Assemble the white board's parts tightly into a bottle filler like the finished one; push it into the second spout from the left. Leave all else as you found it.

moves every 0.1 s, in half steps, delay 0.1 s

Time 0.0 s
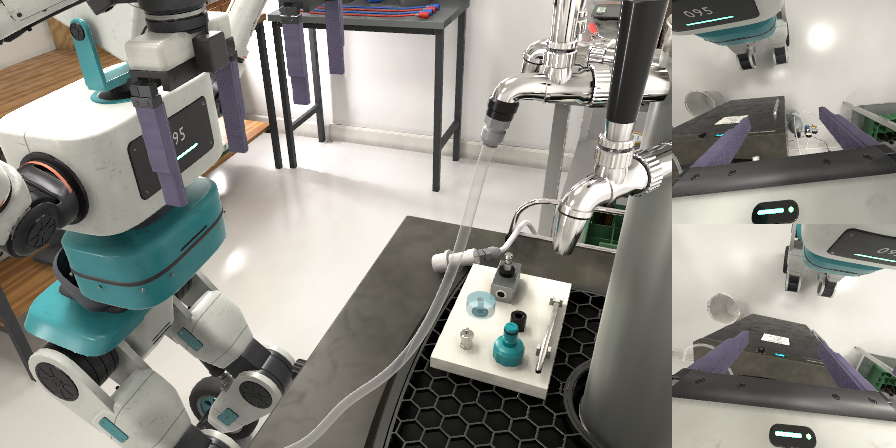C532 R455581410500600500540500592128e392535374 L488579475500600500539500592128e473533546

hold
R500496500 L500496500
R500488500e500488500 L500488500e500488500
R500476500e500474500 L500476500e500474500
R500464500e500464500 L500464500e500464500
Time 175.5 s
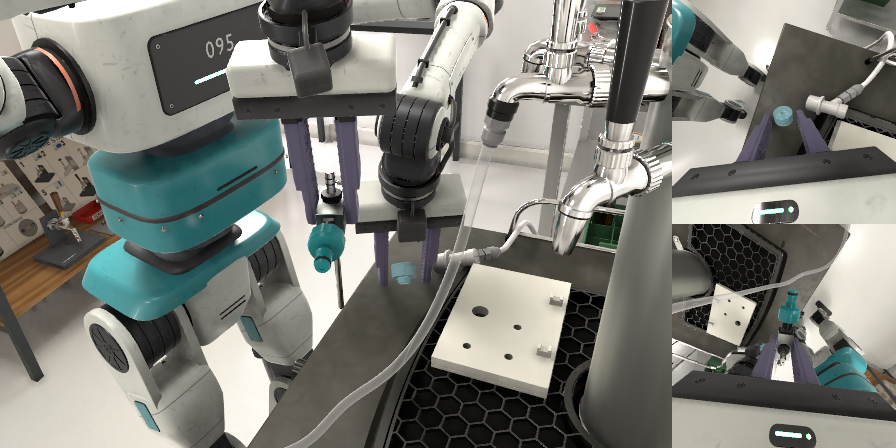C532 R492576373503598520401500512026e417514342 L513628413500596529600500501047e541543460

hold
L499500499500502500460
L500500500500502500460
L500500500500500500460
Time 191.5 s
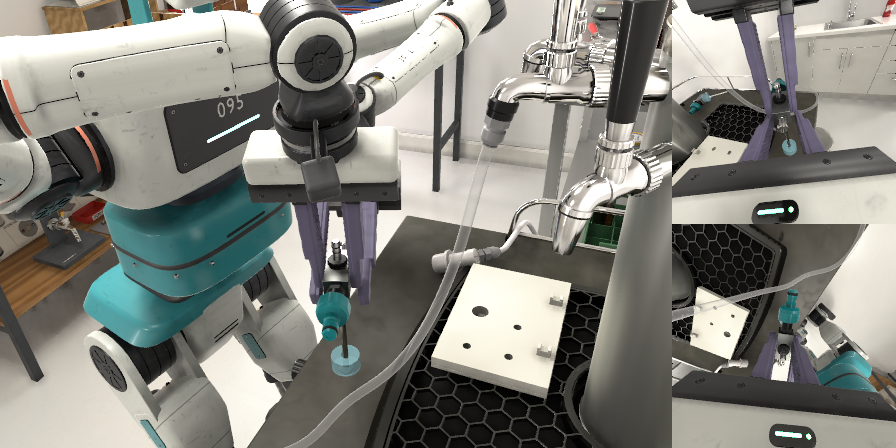C532 R492594373503598520401500512026e417533343 L492600372489542410401500512040e549553485

R499454501e501458501 L500454500e499454501
R500458500e501460501 L500458500e500458500
R500462500e501462499 L500462500e500462500
R500462500e501460499 L500462500e501462499
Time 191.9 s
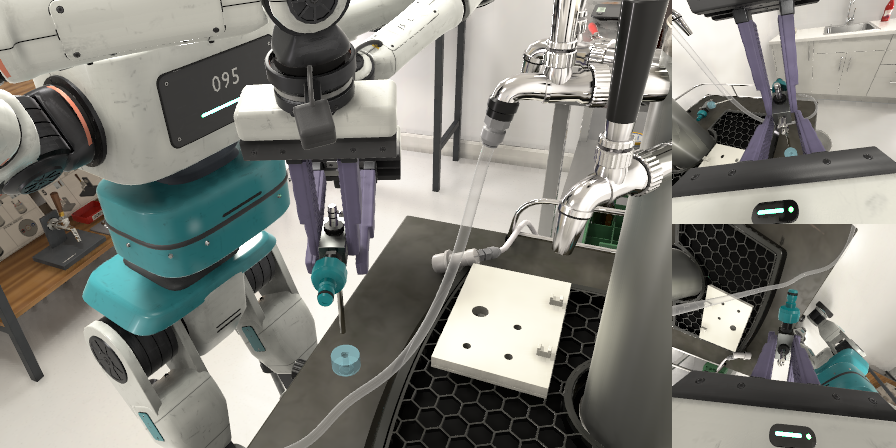C532 R492584373503598520401500512026e417524343 L492590372489542410401500512040e549543485

R500460500e500458500 L500462500e501460499
R500466500e500460500 L500466500e501466499
R500478500e501470499 L500478500e503478497
hold
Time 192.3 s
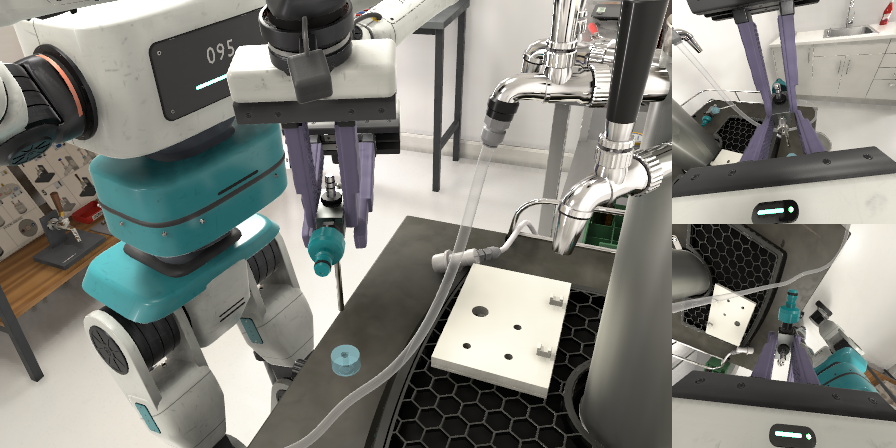C532 R492576373503598520401501512026e417515343 L492582372489542410401500512040e549534485

hold
hold
L500498500
hold
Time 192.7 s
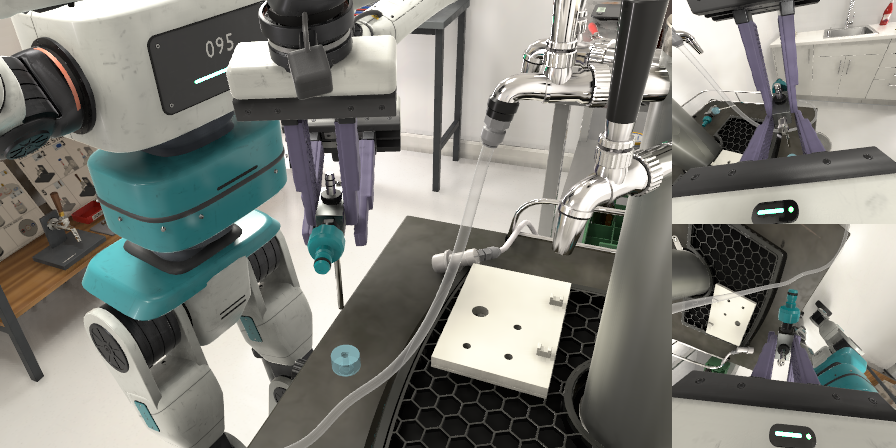C532 R492576373503598520401500512026e417513342 L492582372489542410401500512040e549534485

L501506504500500500507
L501520513
L501538521500496500500
L500558527500488500500
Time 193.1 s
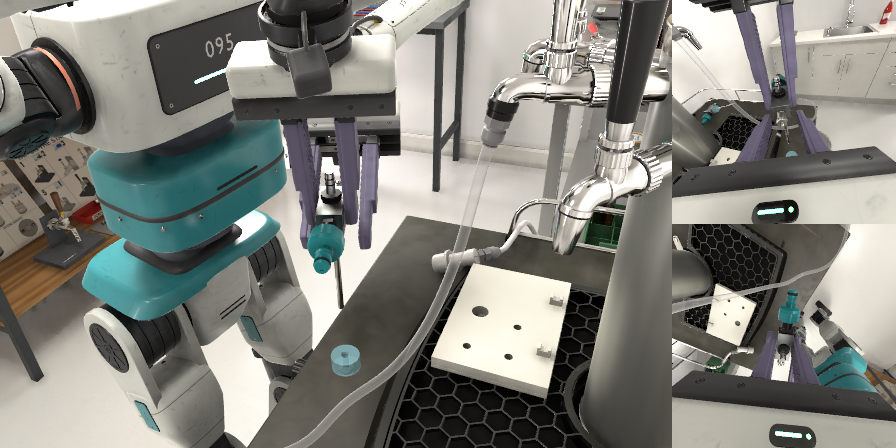C532 R492576373503598520401501512026e417513342 L492585374489542410401500512047e550535485

L496578525503476500500
L491594522503464500500
L488596519500458500500
L488588517497460500500
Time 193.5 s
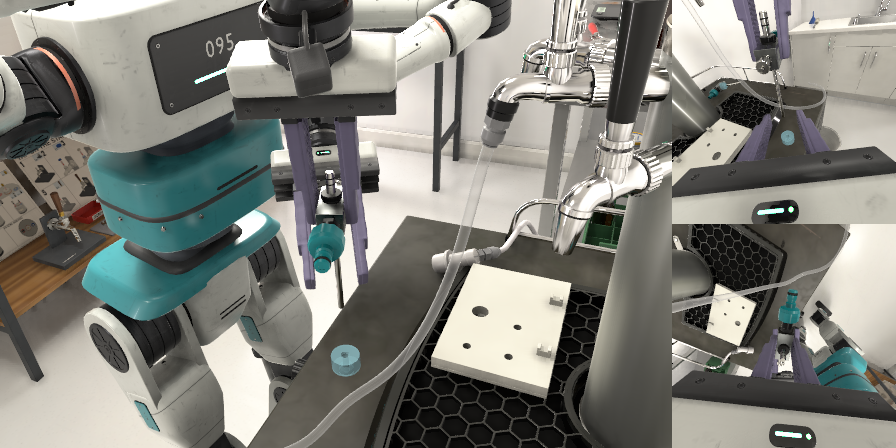C532 R492576373503598520401500512026e417513342 L491603379508543410400500491047e550552477

L492574512497470500500
L495558507500484500500
L499538501
L500518500500498500500
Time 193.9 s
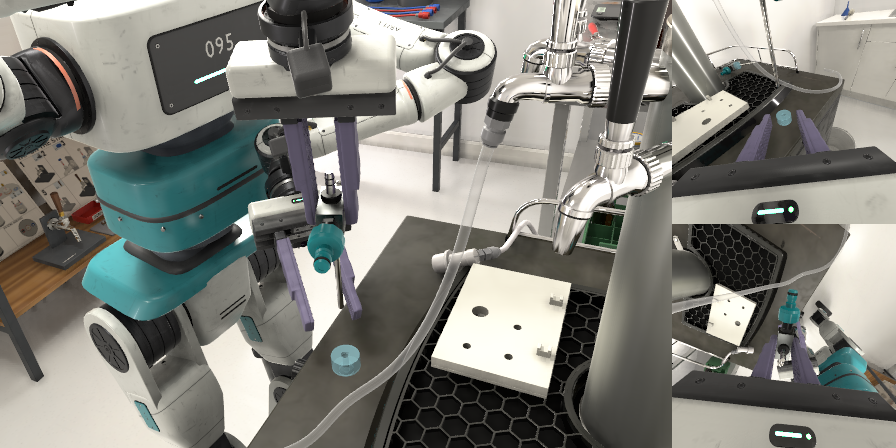C532 R492576373503598520401500512026e417513342 L489618381524542413404500473047e542572464

hold
hold
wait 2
L501498499
hold
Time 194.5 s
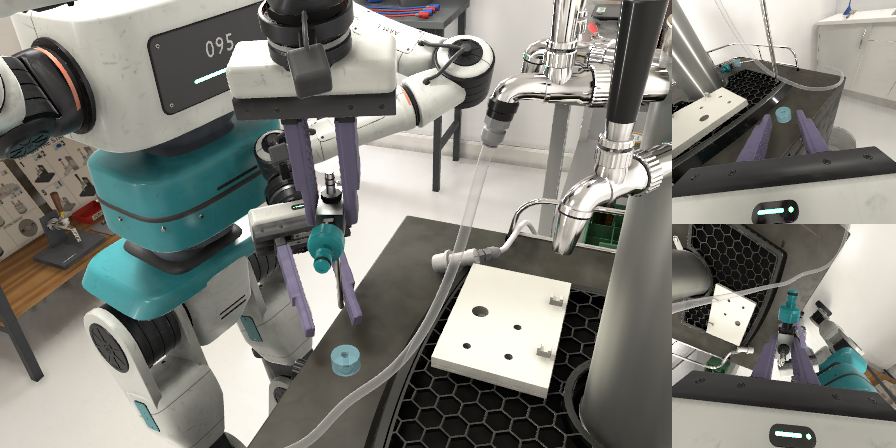C532 R492576373503598520401500512026e417513342 L489619381525542413404500472047e541573464

hold
hold
L505508487
L509516475
L510520466
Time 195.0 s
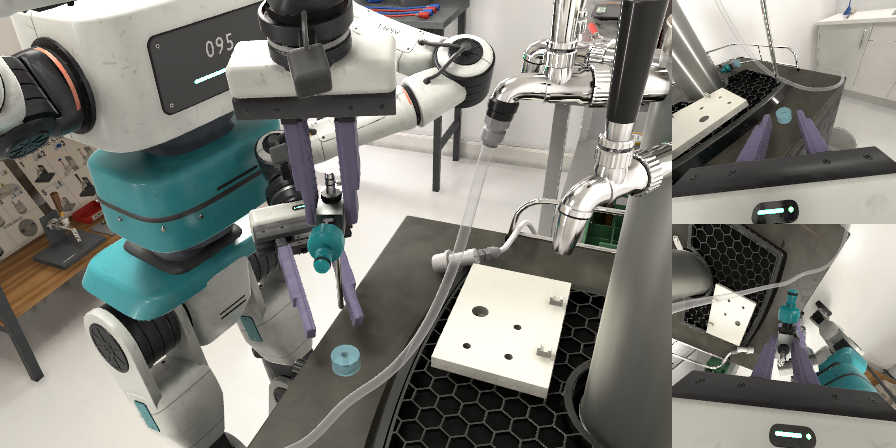C532 R492576373503598520401500512026e417513342 L490620380525542413404500472047e541573464

L510518466
L510514472
L506510480
L503506489
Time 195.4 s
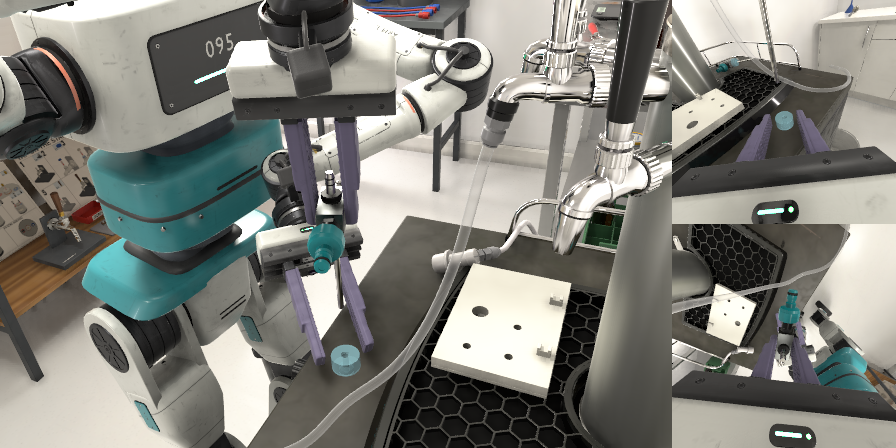C532 R492576373503598520401500512026e417513342 L492624373525542413404500472047e540574463

hold
hold
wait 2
L500500500501500499460
L500500500501500499460
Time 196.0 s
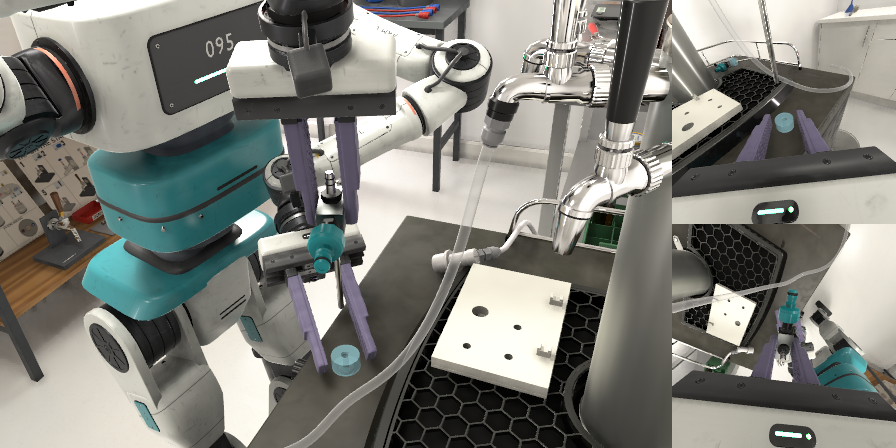C532 R492576373503598520401500512026e417513342 L492625372525542413404500473047e540574462

L500498500500500500460
L500500500500500500463
L500500500
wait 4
L500484500
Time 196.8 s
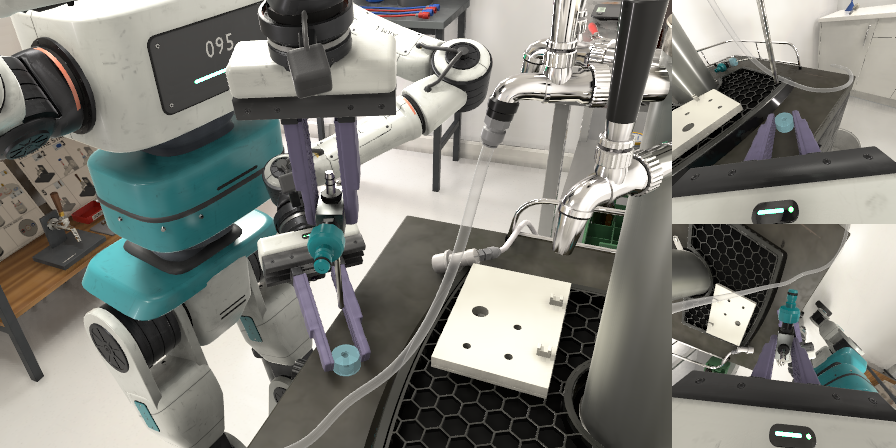C532 R492576373503598520401500512026e417513342 L492625372525543413404500473032e540574462

L500468500500504500500
L499458499500518500500
L499452499501532501500
L499454499501540501500
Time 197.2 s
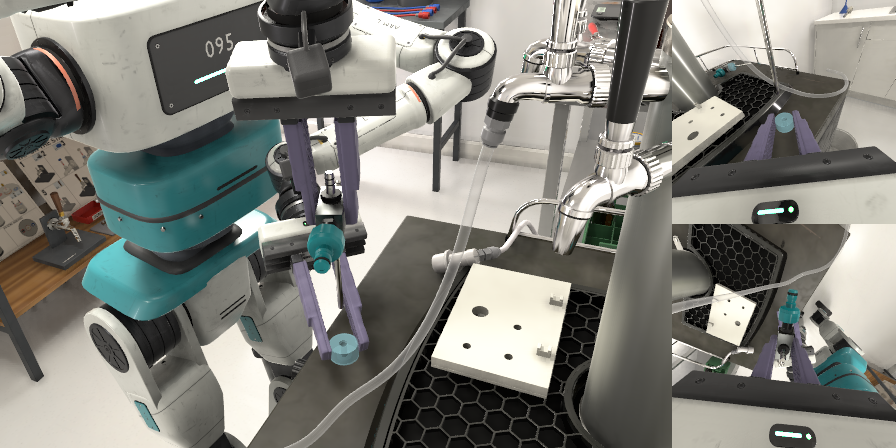C532 R492576373503598520401501512026e417513342 L492619371520543412402501478032e543569464

L497462500499542501500
L496472501499534501500
L499480501499524501500
L500490500500512500500
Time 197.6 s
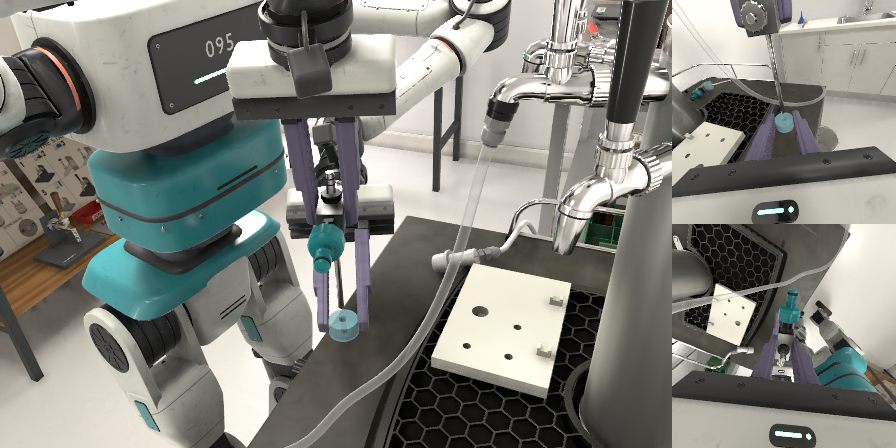C532 R492576373503598520401500512026e417513342 L492610371494542410400500506032e550556477

L500496500500504500500
hold
hold
L500494500
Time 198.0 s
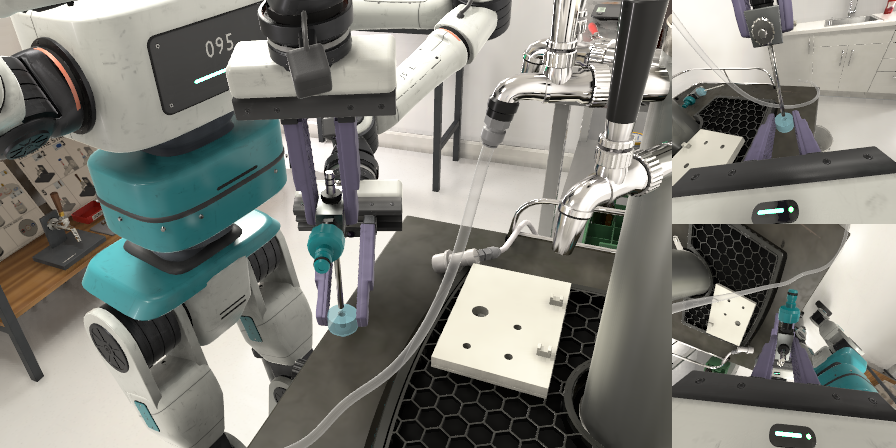C532 R492576373503598520401500512026e417513342 L492609371489542410401499512032e551554480

L499490501499500499500
L499488501
L500486500
L501486499
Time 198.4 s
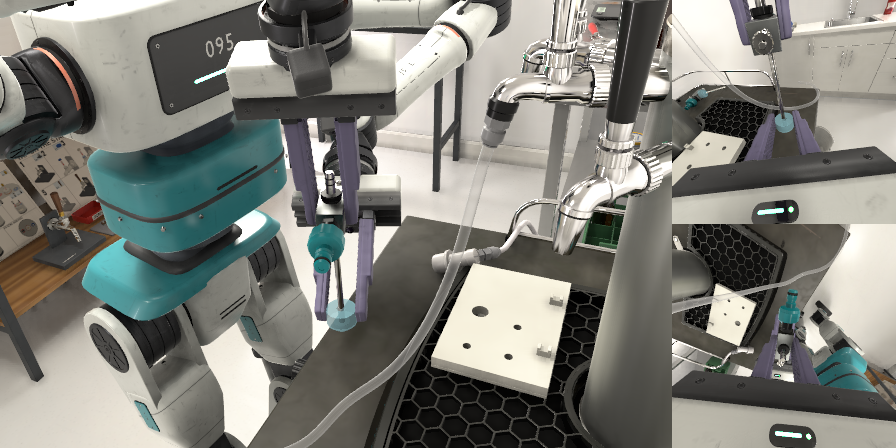C532 R492576373503598520401500512026e417513342 L492607372489542410401500512032e551552480

L500488500
L500488500
L500488500
hold
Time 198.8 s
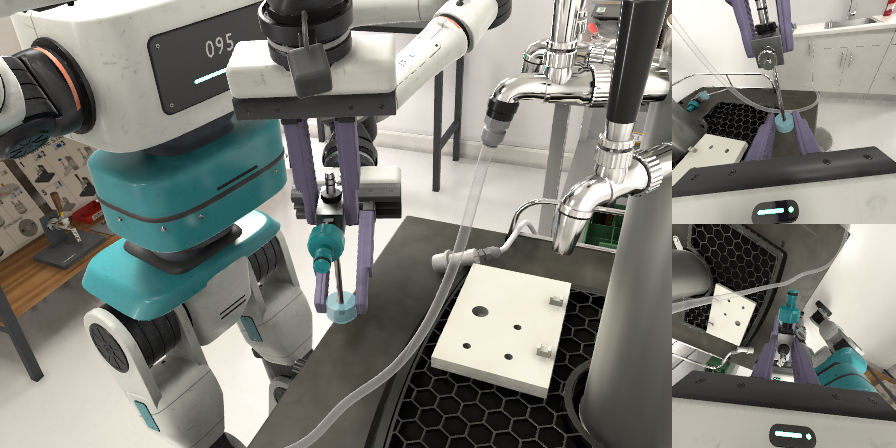C532 R492576373503598520401500512026e417513342 L492604371489542410401500512032e551550480

hold
hold
hold
L500482500
L500464500
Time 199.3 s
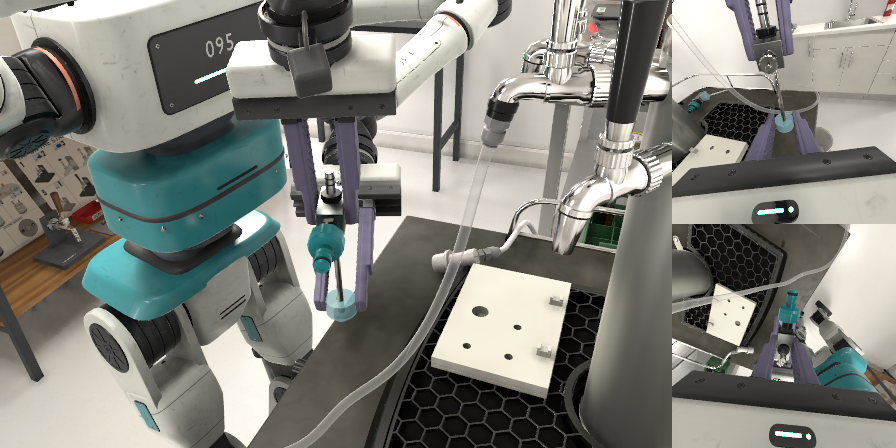C532 R492576373503598520401500512026e417513342 L492603371489542410401500512032e551549480

L500448500
L500438500
L500436500
L499440499
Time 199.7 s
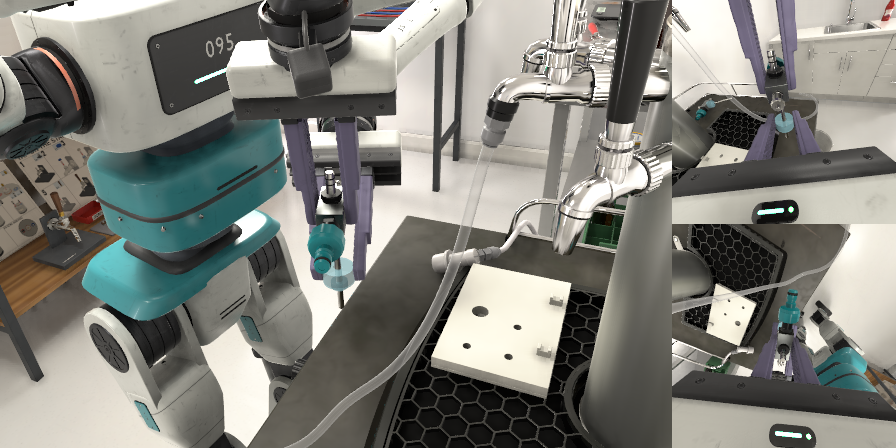C532 R492576373503598520401501512026e417513342 L492591371489542410401500512032e550539481

L499452499
L500466500
L500482500
hold
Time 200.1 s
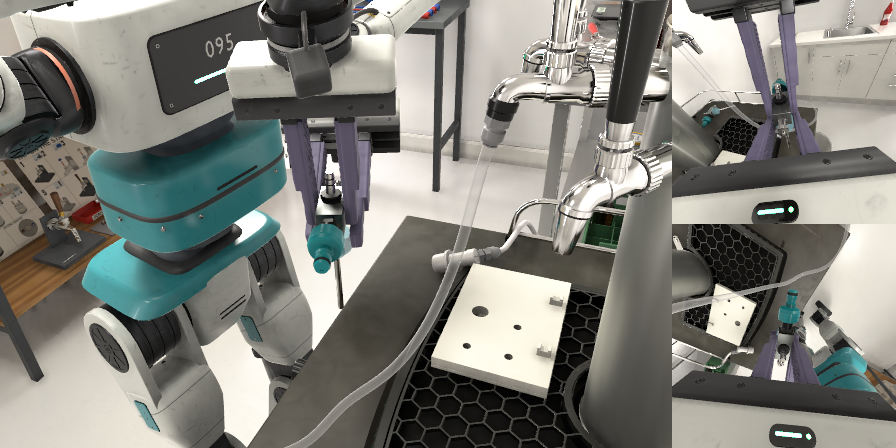C532 R492576373503598520401500512026e417513342 L492582371489542410401500512032e548529484

hold
hold
hold
L501514501
L501532501
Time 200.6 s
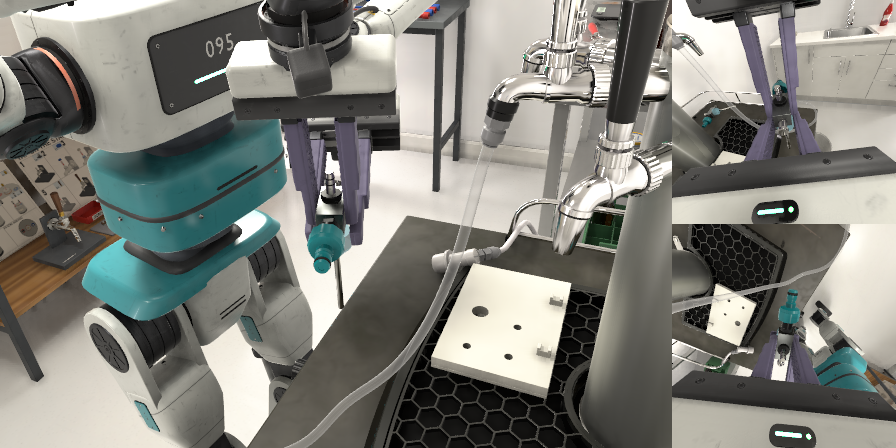C532 R492576373503598520401500512026e417513342 L492582371489542410401500512032e547528484

L500548500
L500558500
L501566501
L501574501501500499500
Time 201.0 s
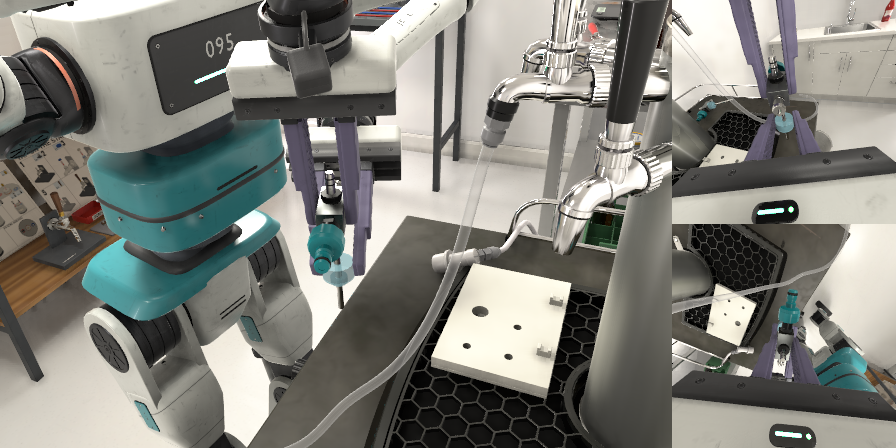C532 R492576373503598520401501512026e417513342 L492593371489542410401500512032e550537482

L501576501
L501576501
L499574501
L499570501
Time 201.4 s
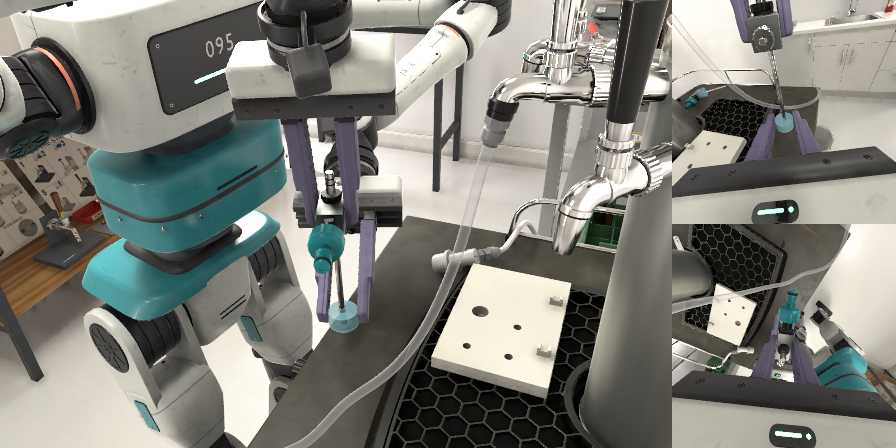C532 R492576373503598520401501512026e417513342 L492610372489543410401501512032e551552480

L500560500
L500548500
L500534500
L501522501
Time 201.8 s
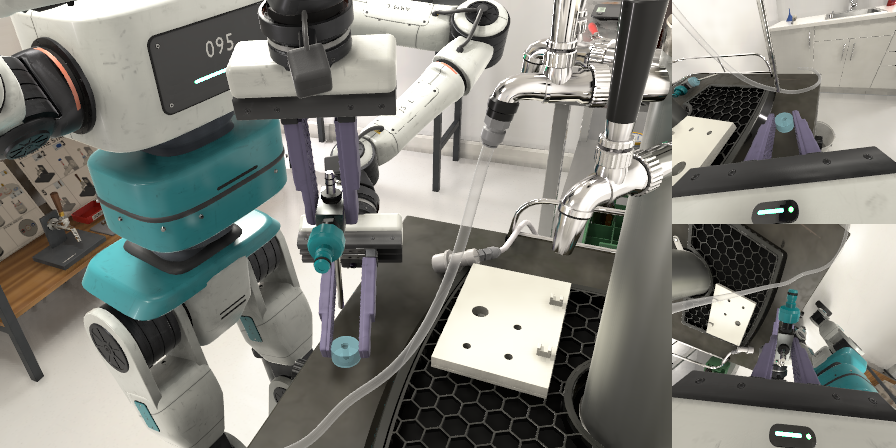C532 R492576373503598520401500512026e417513342 L492622372489543410401501512032e550564480

L501512501
hold
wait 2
L500500500500500500515
hold
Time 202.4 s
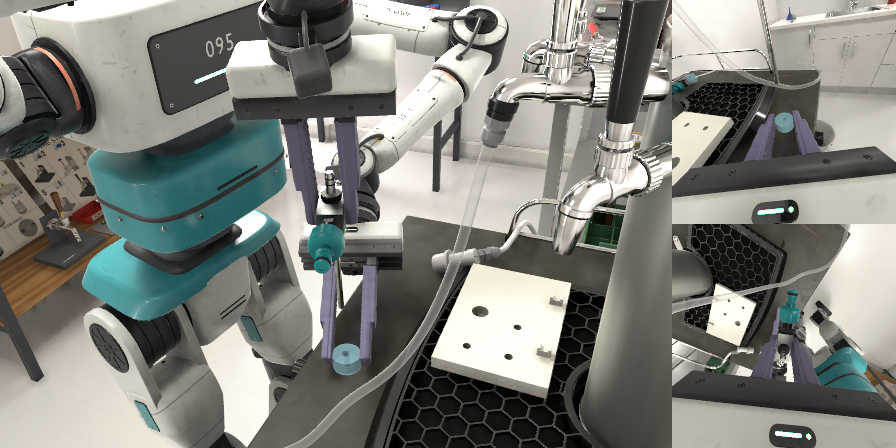C532 R492576373503598520401500512026e417513342 L492624372489543410401501512032e550567480

hold
hold
hold
hold
L500492508
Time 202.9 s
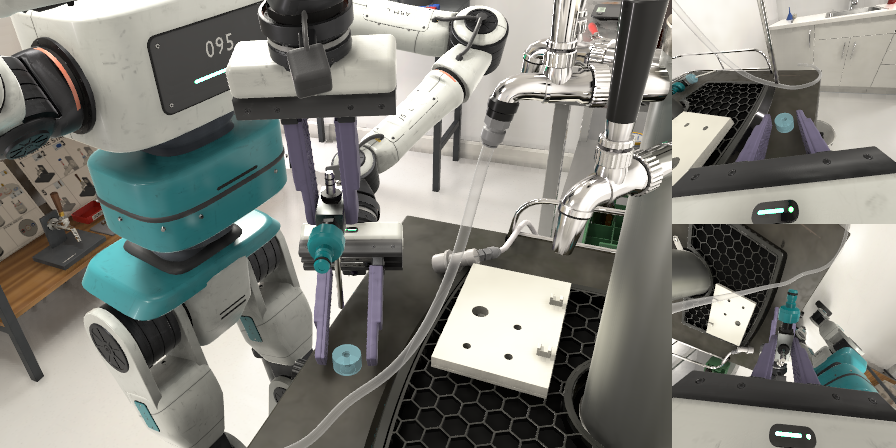C532 R492576373503598520401500512026e417513342 L492624372489543410401501512047e550567480

L502480523
L506468536500496511500
L505456544499488528500
L504454534498478551500
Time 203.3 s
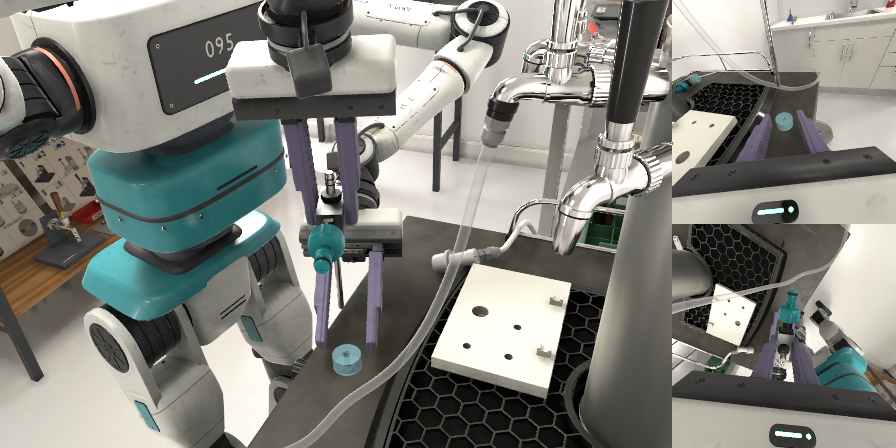C532 R492576373503598520401501512026e417513342 L493620376489542410401497511047e551565485

L501462513499468578500
L497468497498464595500e488572546
L500470494498464600500
L500468494498466600500
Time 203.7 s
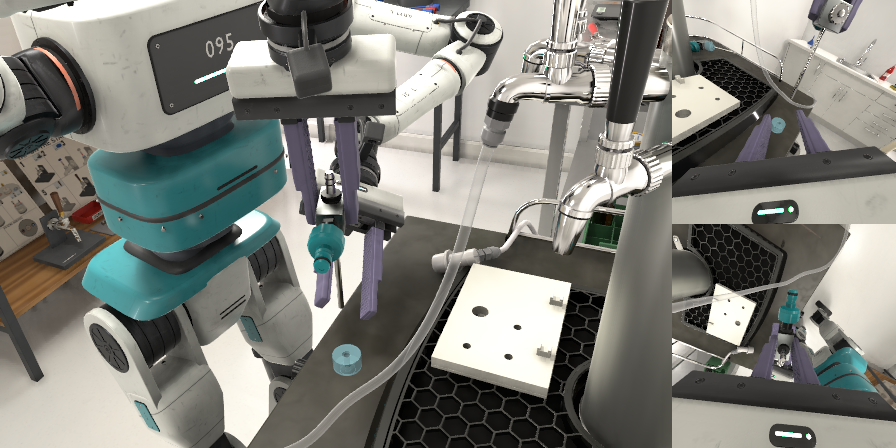C532 R492576373503598520401500512026e417513342 L493612380488535407416446490047e551574497

L500468494498470603500
L499468496498472603500
L500470497498474603500
L499468496498478603500
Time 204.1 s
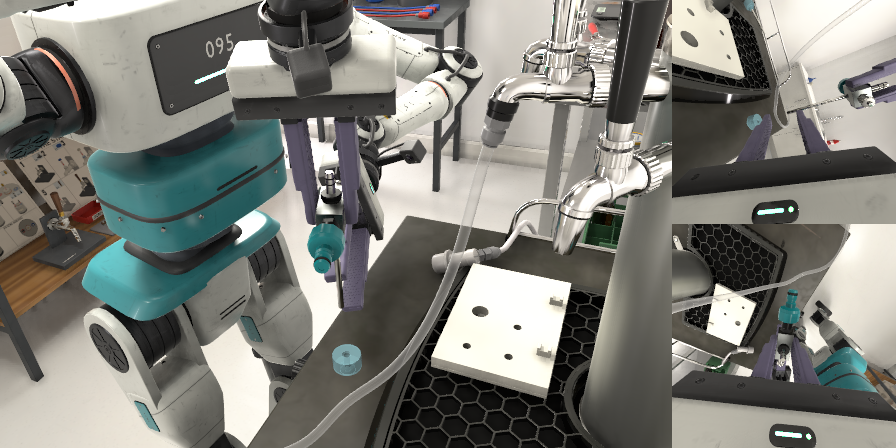C532 R492576373503598520401501512026e417513342 L493605379488524404483404478047e545591505

L500468494499480605500
L499468496497484606500
L499470496497486606500
L499470496499490602500
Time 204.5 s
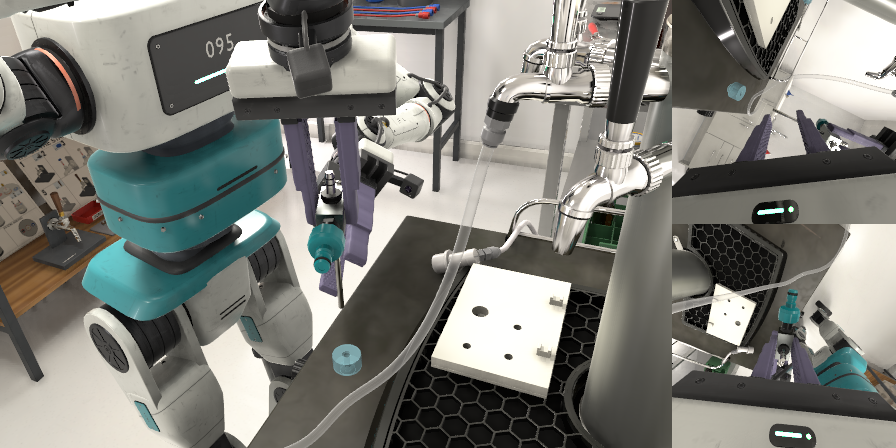C532 R492576373503598520401500512026e417513342 L493598378487513402561423482047e534606510

L499472496499494596500
L500476497498496581500
L500480497499496561500
L499488499499498540500
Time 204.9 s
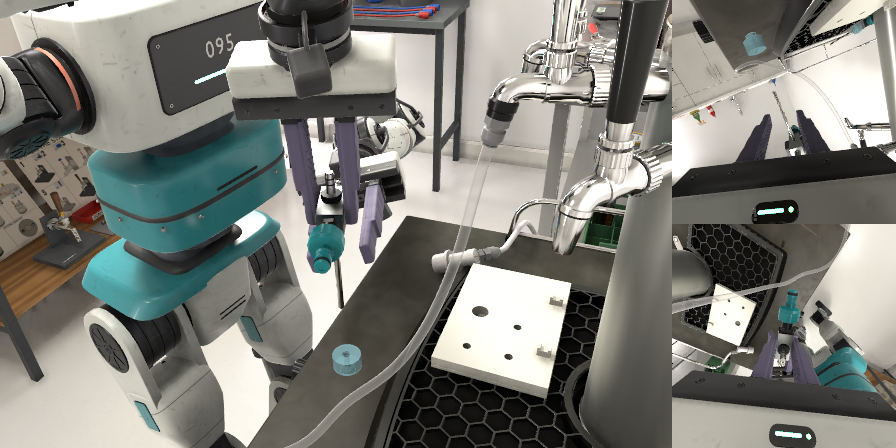C532 R492576373503598520401500512026e417513342 L493592377487503401598483487047e521617512

L500496500499500517500
L500500500
hold
hold
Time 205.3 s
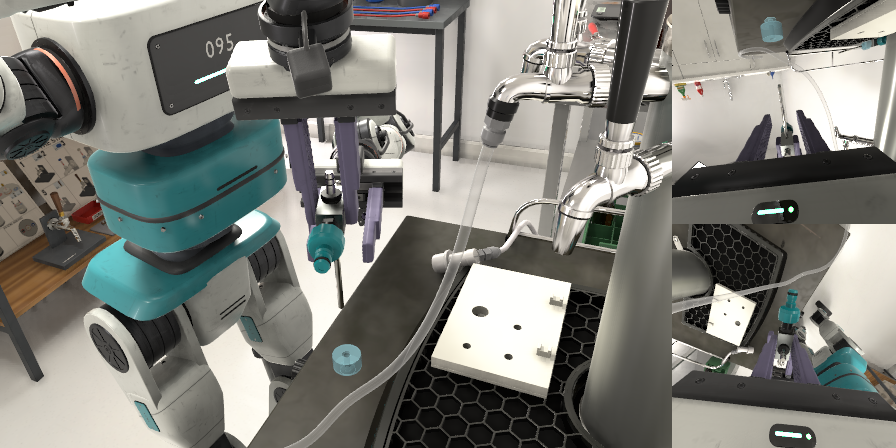C532 R492576373503598520401500512026e417513342 L493590377488500401599501488047e517619511

hold
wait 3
L498502489
L495502474
L493500466
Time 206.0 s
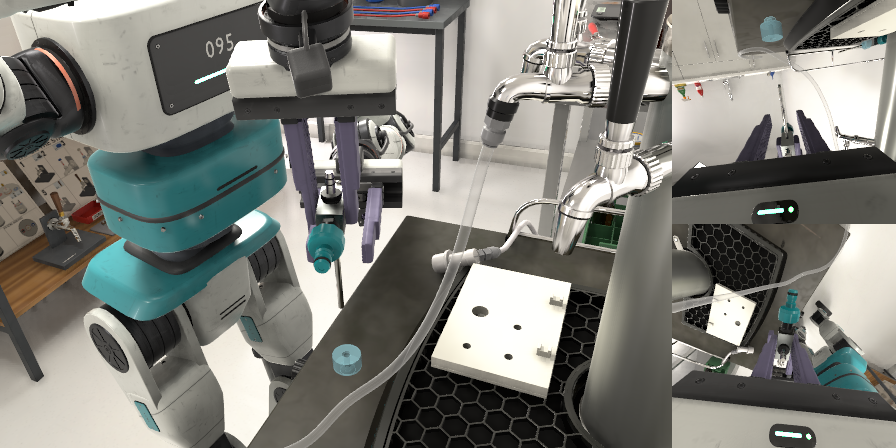C532 R492576373503598520401500512026e417513342 L492590376488500401599500488047e517620510

L494500464
L495500469
L498500477501500499500
L498500489
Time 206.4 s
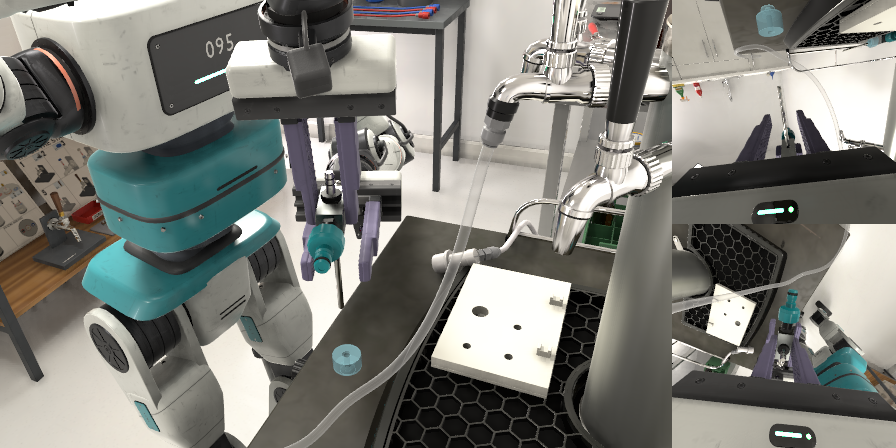C532 R492576373503598520401500512026e417513342 L491590369487500401599500487047e516621502

hold
hold
hold
L500500500500498500460
